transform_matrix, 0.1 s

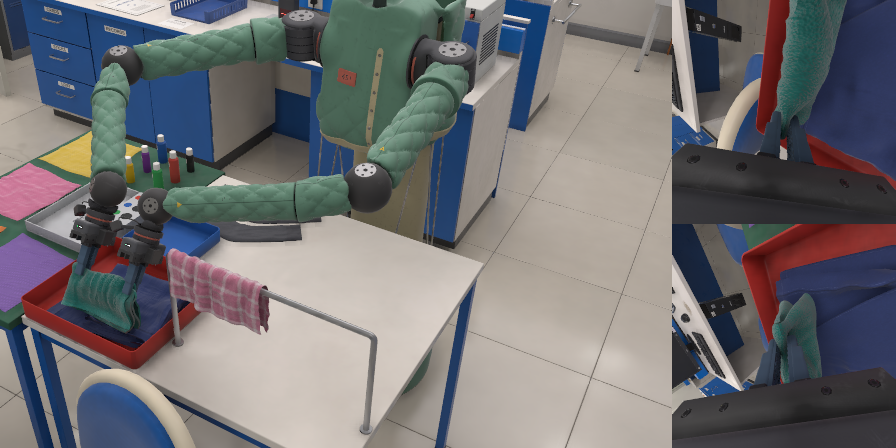R 979 -331 128, 58 0 -82, -82 0 -58, 11. L 977 -182 129, 57 0 -82, -82 4 -57, 9. Base. Camera 1940 863 1242, -74 -38 -56, -48 87 4
right matrix: 0.002 -0.817 0.577 0.979 -1.000 0.001 0.004 -0.331 -0.004 -0.577 -0.817 0.128; gripper: 0.011
left matrix: -0.031 -0.818 0.574 0.977 -0.999 0.038 0.000 -0.182 -0.022 -0.574 -0.819 0.129; gripper: 0.009
base: 0.000 0.000 0.000

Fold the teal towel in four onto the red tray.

right matrix: 0.002 -0.827 0.563 0.958 -1.000 0.003 0.007 -0.331 -0.007 -0.563 -0.827 0.106; gripper: 0.007
left matrix: -0.067 -0.825 0.562 0.955 -0.997 0.078 -0.003 -0.182 -0.042 -0.560 -0.827 0.107; gripper: 0.006
